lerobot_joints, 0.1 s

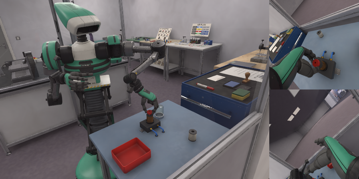R joints 7 10 -20 137 33 -47 73, 420 36 353, 16 99 -4, 98 -15 8, 96, tips 15 -12 123, 21 106 124, 4 106 125, -13 107 122, -28 104 102. L joints 92 68 -107 120 51 -95 125, 424 334 106, 0 -2 -100, -36 -93 2, 21, tips 16 -29 124, 24 -67 125, 6 -63 124, -10 -43 56, -22 -42 51. Torso joints 330. Base. Camera 1205 127 611, -90 15 -41, 20 98 -7
{"right_j1.pos": 7.4, "right_j2.pos": 9.6, "right_j3.pos": -20.0, "right_j4.pos": 137.2, "right_j5.pos": 33.3, "right_j6.pos": -47.5, "right_j7.pos": 72.9, "right_grip.pos": 100, "right_thumb_x.pos": 14.9, "right_thumb_y.pos": -12.1, "right_thumb_z.pos": 123.1, "right_index_x.pos": 21.1, "right_index_y.pos": 105.7, "right_index_z.pos": 124.2, "right_middle_x.pos": 4.0, "right_middle_y.pos": 106.3, "right_middle_z.pos": 125.3, "right_ring_x.pos": -12.5, "right_ring_y.pos": 106.7, "right_ring_z.pos": 121.6, "right_little_x.pos": -28.1, "right_little_y.pos": 104.4, "right_little_z.pos": 102.2, "left_j1.pos": 92.4, "left_j2.pos": 67.9, "left_j3.pos": -107.3, "left_j4.pos": 120.1, "left_j5.pos": 50.6, "left_j6.pos": -95.0, "left_j7.pos": 125.5, "left_grip.pos": 21, "left_thumb_x.pos": 15.7, "left_thumb_y.pos": -29.2, "left_thumb_z.pos": 124.1, "left_index_x.pos": 23.6, "left_index_y.pos": -66.9, "left_index_z.pos": 125.2, "left_middle_x.pos": 6.1, "left_middle_y.pos": -62.7, "left_middle_z.pos": 124.0, "left_ring_x.pos": -10.2, "left_ring_y.pos": -43.3, "left_ring_z.pos": 55.7, "left_little_x.pos": -22.1, "left_little_y.pos": -42.3, "left_little_z.pos": 50.9, "t1.pos": 329.7, "forward.pos": 0.0, "left.pos": 0.0, "turn_left.pos": 0.0}

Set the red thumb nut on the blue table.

{"right_j1.pos": 7.1, "right_j2.pos": 9.7, "right_j3.pos": -20.1, "right_j4.pos": 137.1, "right_j5.pos": 33.4, "right_j6.pos": -47.1, "right_j7.pos": 72.7, "right_grip.pos": 100, "right_thumb_x.pos": 14.9, "right_thumb_y.pos": -12.0, "right_thumb_z.pos": 123.1, "right_index_x.pos": 21.1, "right_index_y.pos": 105.6, "right_index_z.pos": 124.3, "right_middle_x.pos": 3.9, "right_middle_y.pos": 106.3, "right_middle_z.pos": 125.3, "right_ring_x.pos": -12.6, "right_ring_y.pos": 106.7, "right_ring_z.pos": 121.6, "right_little_x.pos": -28.1, "right_little_y.pos": 104.3, "right_little_z.pos": 102.2, "left_j1.pos": 88.9, "left_j2.pos": 58.5, "left_j3.pos": -102.0, "left_j4.pos": 107.8, "left_j5.pos": 64.7, "left_j6.pos": -107.6, "left_j7.pos": 148.9, "left_grip.pos": 6, "left_thumb_x.pos": 17.7, "left_thumb_y.pos": -47.2, "left_thumb_z.pos": 118.1, "left_index_x.pos": 21.7, "left_index_y.pos": -54.3, "left_index_z.pos": 121.4, "left_middle_x.pos": 6.1, "left_middle_y.pos": -57.7, "left_middle_z.pos": 123.0, "left_ring_x.pos": -10.3, "left_ring_y.pos": -43.6, "left_ring_z.pos": 55.5, "left_little_x.pos": -21.4, "left_little_y.pos": -41.4, "left_little_z.pos": 51.5, "t1.pos": 331.4, "forward.pos": 0.0, "left.pos": 0.0, "turn_left.pos": 0.0}
